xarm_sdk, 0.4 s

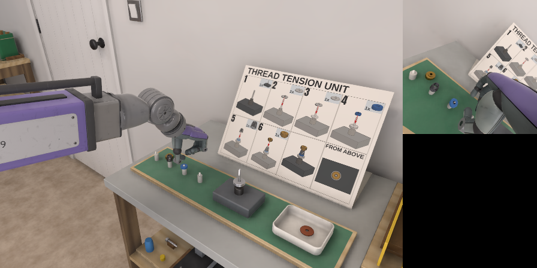R 669 31 75, 0 0 -100, 99 14 0, 10, tips 17 27 104, 18 69 105, 6 36 86, -8 32 78, -18 32 70. Base. Camera 239 -523 531, 58 66 -48, 74 -67 -3
arm.set_servo_cartesian([669.2, 30.8, 74.9, -179.9, 0.2, 98.0])
arm.set_gripper_position(92)
arm.move_thumb(17.2, 27.4, 103.7)
arm.move_index(17.8, 68.7, 105.4)
arm.move_middle(6.1, 36.3, 86.3)
arm.move_ring(-8.3, 31.5, 77.9)
arm.move_little(-18.3, 31.9, 70.1)
base.move(0.0, 0.0, 0.0)

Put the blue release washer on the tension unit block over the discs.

arm.set_servo_cartesian([667.2, 50.0, 62.1, -180.0, -0.1, 98.1])
arm.set_gripper_position(93)
arm.move_thumb(17.2, 27.3, 103.7)
arm.move_index(18.2, 68.1, 105.4)
arm.move_middle(6.0, 36.5, 86.6)
arm.move_ring(-8.3, 31.3, 77.6)
arm.move_little(-18.2, 32.3, 70.5)
base.move(-0.1, 0.0, 0.0)
